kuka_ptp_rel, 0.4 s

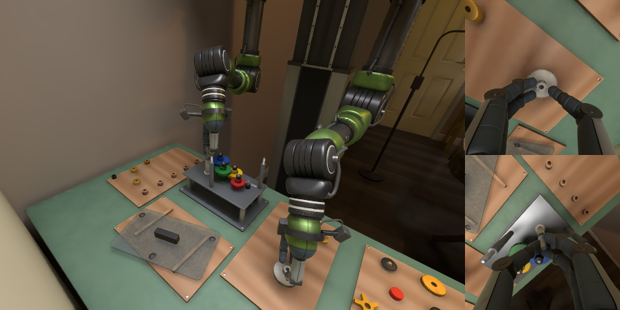R joints -17 -2 115 16 -82 148, 461 -84 139, -1 -10 -100, -64 -76 8, 0, tips 0 -7 145, 12 10 147, -12 4 145. L joints -3 6 87 -23 -61 -142, 564 231 34, -1 0 -100, 87 49 -1, 17, tips 0 18 145, 12 -17 147, -12 -17 146. Torso joints 728. Base. Camera 853 271 459, -69 -49 -53, -61 79 6

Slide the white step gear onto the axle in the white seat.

R: PTP_REL {A1 0.11, A2 -0.27, A3 -0.98, A4 0.12, A5 1.14, A6 -0.44}
L: PTP_REL {A1 0.01, A2 0.06, A3 -0.83, A4 -0.17, A5 0.69, A6 0.33}
L: GRIP(17.1)
